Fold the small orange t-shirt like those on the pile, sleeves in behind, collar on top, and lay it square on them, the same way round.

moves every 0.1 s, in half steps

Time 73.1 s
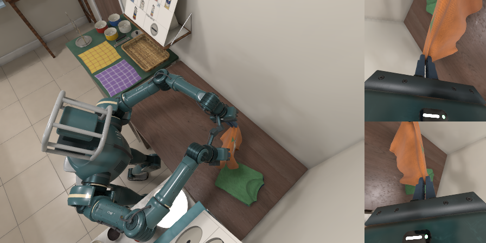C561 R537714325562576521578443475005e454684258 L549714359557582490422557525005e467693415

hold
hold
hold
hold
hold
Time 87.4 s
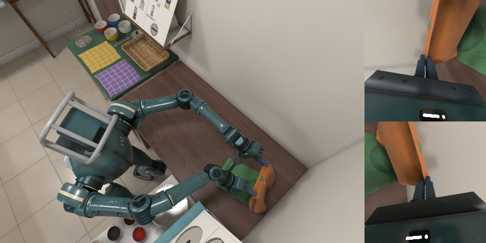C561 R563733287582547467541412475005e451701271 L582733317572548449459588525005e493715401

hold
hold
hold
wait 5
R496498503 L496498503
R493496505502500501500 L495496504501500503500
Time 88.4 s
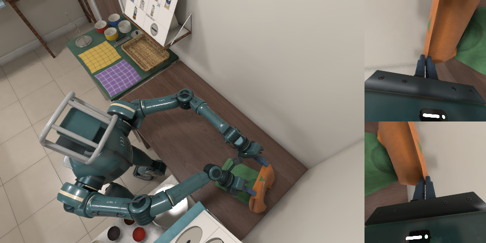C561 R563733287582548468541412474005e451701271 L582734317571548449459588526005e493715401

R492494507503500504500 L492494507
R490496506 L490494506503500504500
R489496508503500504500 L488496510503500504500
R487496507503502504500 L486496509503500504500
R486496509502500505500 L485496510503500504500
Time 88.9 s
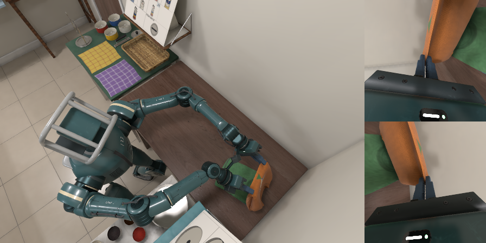C561 R560732290580551468544414472005e450699270 L578732319570551450456586527005e492714404

R485498510502500505500 L485496510504500505500
R484498510504500505500 L486498509503500506500
R484500510504502505500 L486500509
R485500508503500504500 L485500510503502504500
R486500509502500505500 L485500510503500506500
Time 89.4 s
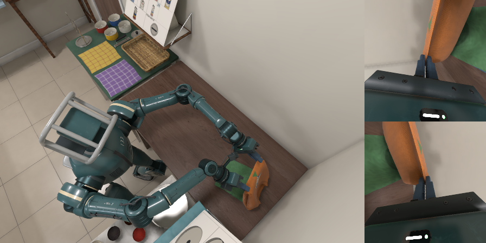C561 R556732292578555470547417470005e449697269 L575732321568555451454583530005e491712407

R487500507502500505500 L486500506
R489502508503500504500 L488500505503500504500
R490502506503500504500 L492500507
R493500505 L493500505501500503500
L496500503501500503500
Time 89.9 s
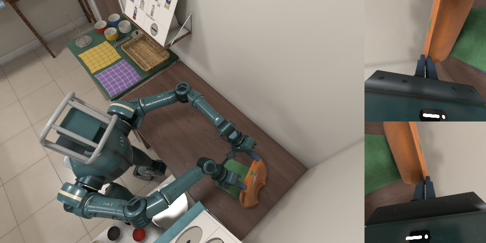C561 R554732294576558471550419469005e449695268 L572732323566558452450581531005e491712409

hold
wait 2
R498500499
hold
R501498498 L500498500
R504496497 L503496499501500498500
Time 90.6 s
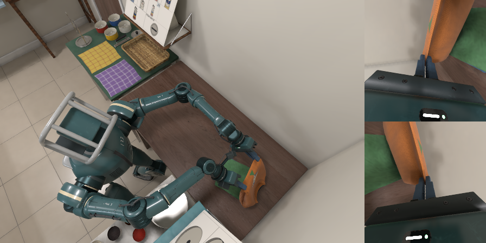C561 R554732294576558471550419469005e449695268 L572732323565559452450581531005e491712409

R505494498501500498500 L506494497
R506492497499500497500 L506492497499500497500
R507490495 L507490495
R507490495499500497500 L509490496497500496500
R509490496497500496500 L510490494
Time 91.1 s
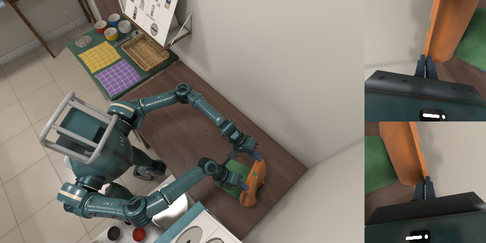C561 R555730293577557471548418470005e449695269 L574729322567557452452582530005e491711407

R510488494497502496500 L510490494499500497500
R510488494498500495500 L510488494497500496500
R511488492 L512488495498500495500
R512488490498500495500 L513488493498500495500
R513490493 L514488491498500495500
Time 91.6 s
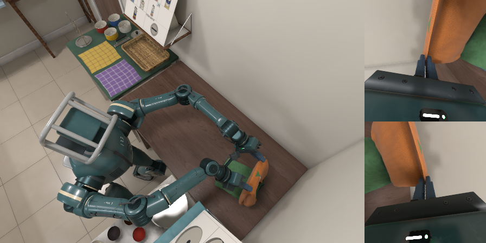C561 R558726291579553469545416471005e449696270 L577726320569553451455585529005e492711404

R513490493497502496500 L514490491498500495500
R513490493498500495500 L514492491498500495500
R514492491497500494500 L514492494497500496500
R514494491497500494500 L515494492497500496500
R513496493497500494500 L516494490497500494500
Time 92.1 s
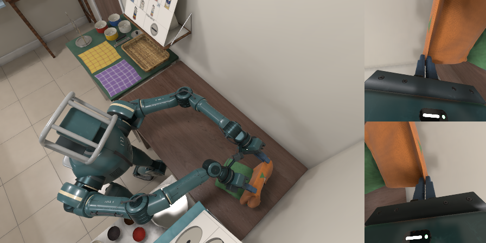C561 R562724289581548468541413473005e450697272 L581724318571549449459587527005e492711401

R514494491498502495500 L516494490497500492500
R514494491498502495500 L516494490497500494500
R514494491497502494500 L516496490497502494500
R514494491496502491500 L516496490497502494500
R514494491496502491500 L515496492497500494500
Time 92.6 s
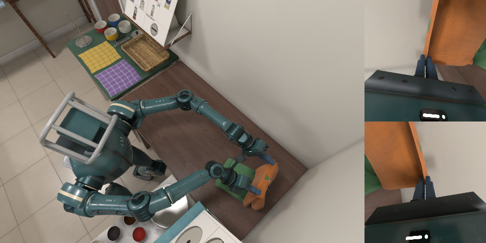C561 R565723286584543465536410475005e451699274 L585723315573544447464590525005e493712397

R514496491497502494500 L515494490496502491500
R514496491497502494500 L517496489496502491500
R514496491497502494500 L519496490497502494500
R514496491497502494500 L517498489497502494500
R514496491497502494500 L516498490497502494500
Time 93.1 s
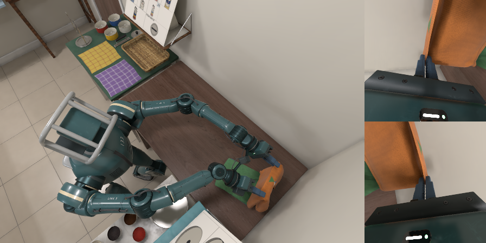C561 R569722284585537463531408478005e452702277 L589722312575538445470593522005e494714393

R514498491497502494500 L518498491497500494500
R514498491498502495500 L517496489498500495500
R514498491498502495500 L517498489498502495500
R515500492 L517500489
R515502492497500496500 L522502489499500497500
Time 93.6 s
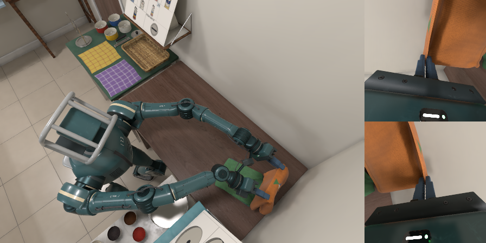C561 R573722282586533461526406479005e453706282 L594722309575533443475595520005e494716386

R516504490500500496500 L520504488500500496500
R515508492500500496500 L518510487
R512514495 L515516492499500497500
R505522496 L509522496
R501526498 L503526499
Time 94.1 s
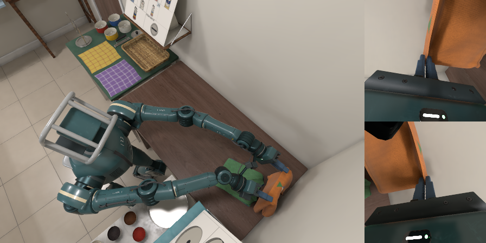C561 R576725280587531461524405480005e454713288 L598725307576531443476595520005e493718377

R501524498 L500524500
R500520500 L499520502
R497516501 L496516503
R496510500 L494510503502500501500
R494506503502500501500 L493504505
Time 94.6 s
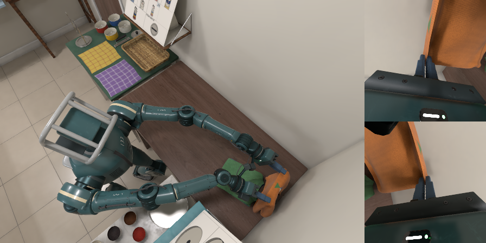C561 R575730280587530461524405480005e455713284 L598730307576531443476595520005e494720380

R493504505503500504500 L492502507501498503500
R492502503 L492504507501498503500
R492502503501498503500 L489504508503498504500
R494502503501498503500 L489502508
R493500505e499496486 L492500507501498503500
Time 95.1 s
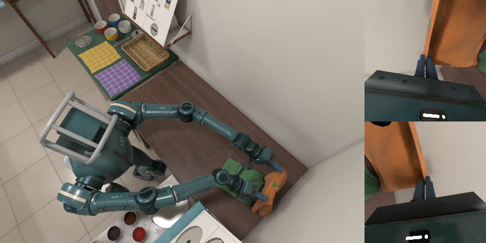C561 R574731281586534462527406479005e454710280 L595731309576534444473594521005e494719385

R493500505501500503500e499502486 L493502505
Re499500493 L494500503501500503500
hold
L497498501
hold
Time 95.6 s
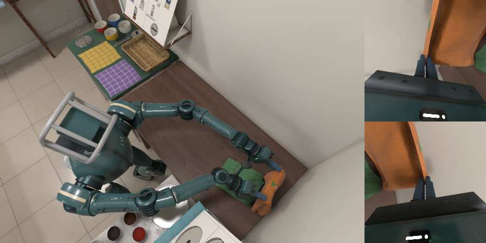C561 R573731282586535462528407478005e454710279 L594731310575536445472593522005e494719387

hold
hold
hold
hold
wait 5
R497500501502498501500 L499500502
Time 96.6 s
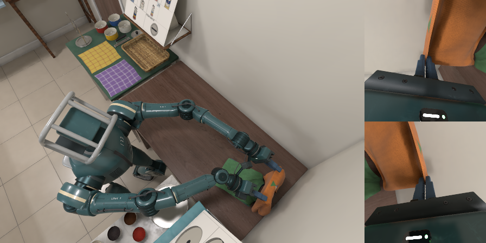C561 R573731282586535462529407478005e454710279 L594731310575536445472593522005e494719387

R496500503 L496500503502500501500
R495498502502500501500 L493500505
R494498503501500503500 L492500507501498503500
R494500503501500503500 L492500507501498503500
R494500503501500503500 L490502506503500504500
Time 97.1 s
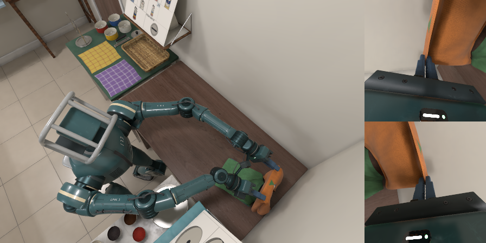C561 R571731283585537464531408477005e454708277 L592731311575538446470593522005e494718390

R493502505503498504500 L489502508502500505500
R490502506502498505500 L489502508502498505500
R488504505502500505500 L486502509
R490504506503500504500 L486504509503500504500
R489502508503500504500 L485504510502500505500
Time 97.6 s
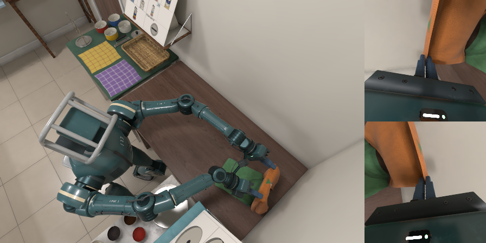C561 R569732284584542465535409476005e453707274 L588732313574542447465591524005e494717394

R487504507502500505500 L484504510502498505500
R485504508502500505500 L484504510503498506500
R485506508503498506500 L485506510503500506500
R484508510503498506500 L483508511503500506500
R484510510503500506500 L481510510503500506500
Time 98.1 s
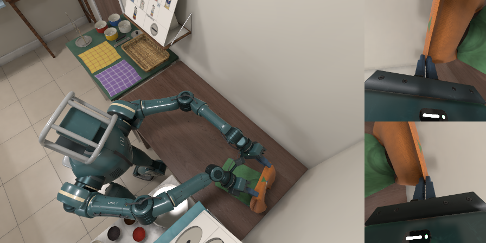C561 R565734287582547467540412474005e452705271 L584734316572547449460588526005e493716399

R483510511503500506500 L480512512503500506500
R480512512503500508500 L480514512503500506500
R480514512503500508500 L479514514503500506500
R481516510505500507500 L480514512504500509500
R480516512505500507500 L480516512504500509500
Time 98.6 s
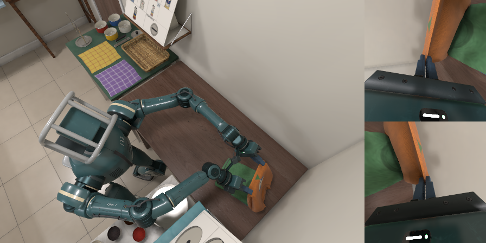C561 R560737290579553469546416471005e452704269 L578737319568554451455584529005e493716404

R480516512505500507500 L480518512503500506500
R479516514503500506500 L479518514503500506500
R480518512503500506500 L479518514505500507500
R478520511505500507500 L478518511505500507500
R478522511505500507500 L480520512503500506500
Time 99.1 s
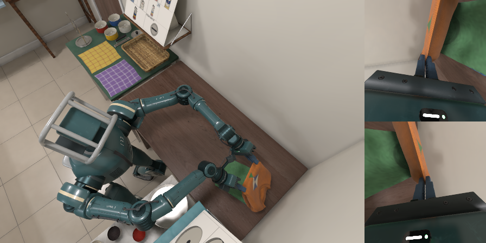C561 R555741293576558471550419468005e451703266 L573742323565559453450581532005e492716408

R480520512503500506500e501516489 L480522512503500506500
R482520513503500506500e504524488 L480522512503500506500e495494513
R480520512503500506500e504524488 L482520513505498507500e496492512
R481520510503500506500e503522490 L481518510503500506500
R483522511503500506500e502522492 L481520510503500506500
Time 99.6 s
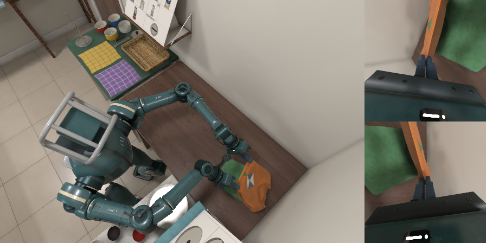C561 R549748297572564474555424465005e451708263 L568748326562564455446577535005e491716412

R483520511503500506500e502522492 L483520511503500506500
R483518511503500506500e501518494 L483518511503500506500
R484518510503500506500e501520494 L484520510503500506500
R485518508e503522495 L486518509504500505500
R485516508503500504500e501520494 L486516509504500505500
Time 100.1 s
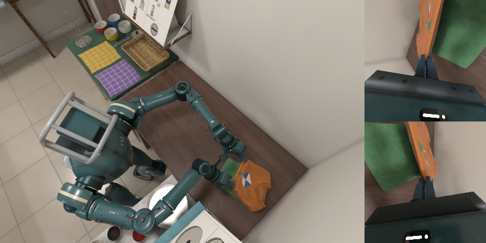C561 R545752299569568475558427463005e452714261 L564752328559568457442573537004e490717415

R486516509504500505500e502518496 L486516509
R486514509503500506500e501514498 L486516509502500505500
R487516507e501514498 L487516507502500505500
R490514506503500504500e498514495 L490514506503500504500
R490512506e498514495 L490512506503500504500
